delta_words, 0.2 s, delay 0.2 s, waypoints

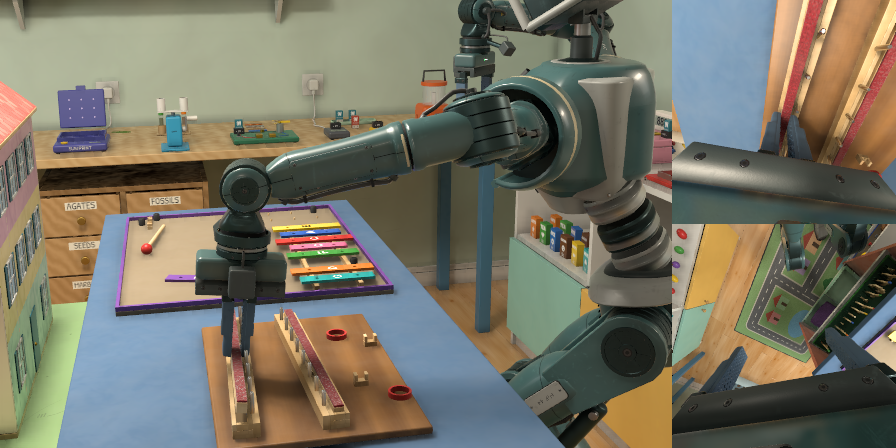R 297 277 1951, 0 100 0, -55 0 -84, 110. L -136 450 1064, -10 99 -5, 98 10 15, 11. Base. Camera 505, 0 26 96, 100 2 0

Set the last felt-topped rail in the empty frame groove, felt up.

L down 3 away 2 tipright 3 close 11 B500500500
